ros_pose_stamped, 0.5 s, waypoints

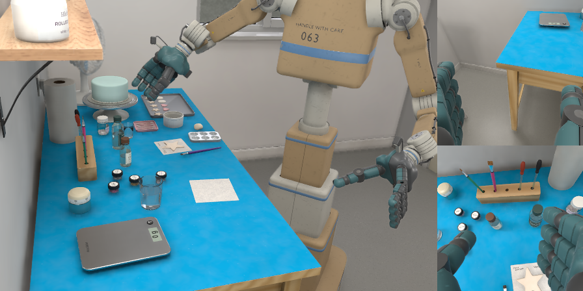R 481 -504 245, 55 -38 -74, -69 -71 -15, 102, tips 0 -68 181, 43 59 184, 14 59 184, -14 59 184, -43 59 184. L 548 296 114, 82 -42 -40, -47 -88 -3, 156, tips 0 97 180, 43 -93 183, 14 -93 183, -14 -93 183, -43 -93 183. Camera 1689 342 730, -82 -38 -42, -45 89 7
right_pose: {position: {x: 0.4813, y: -0.5035, z: 0.2446}, orientation: {x: 0.854, y: -0.377, z: 0.352, w: 0.066}}
right_gripper: {position: 0.1020}
right_thumb: {thumb_x: 0.0000, thumb_y: -0.0684, thumb_z: 0.1807}
right_index: {index_x: 0.0427, index_y: 0.0594, index_z: 0.1835}
right_middle: {middle_x: 0.0142, middle_y: 0.0594, middle_z: 0.1835}
right_ring: {ring_x: -0.0142, ring_y: 0.0594, ring_z: 0.1835}
right_little: {little_x: -0.0427, little_y: 0.0594, little_z: 0.1835}
left_pose: {position: {x: 0.5477, y: 0.2961, z: 0.1139}, orientation: {x: 0.809, y: -0.209, z: 0.536, w: 0.122}}
left_gripper: {position: 0.1564}
left_thumb: {thumb_x: 0.0000, thumb_y: 0.0966, thumb_z: 0.1802}
left_index: {index_x: 0.0427, index_y: -0.0934, index_z: 0.1834}
left_middle: {middle_x: 0.0142, middle_y: -0.0934, middle_z: 0.1834}
left_ring: {ring_x: -0.0142, ring_y: -0.0934, ring_z: 0.1834}
left_little: {little_x: -0.0427, little_y: -0.0934, little_z: 0.1834}

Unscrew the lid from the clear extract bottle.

right_pose: {position: {x: 0.5235, y: -0.5046, z: 0.2386}, orientation: {x: 0.846, y: -0.476, z: 0.239, w: 0.021}}
right_gripper: {position: 0.0629}
right_thumb: {thumb_x: 0.0000, thumb_y: -0.0490, thumb_z: 0.1807}
right_index: {index_x: 0.0427, index_y: 0.0378, index_z: 0.1836}
right_middle: {middle_x: 0.0142, middle_y: 0.0378, middle_z: 0.1836}
right_ring: {ring_x: -0.0142, ring_y: 0.0378, ring_z: 0.1836}
right_little: {little_x: -0.0427, little_y: 0.0378, little_z: 0.1836}
left_pose: {position: {x: 0.5477, y: 0.2962, z: 0.1140}, orientation: {x: 0.809, y: -0.209, z: 0.536, w: 0.123}}
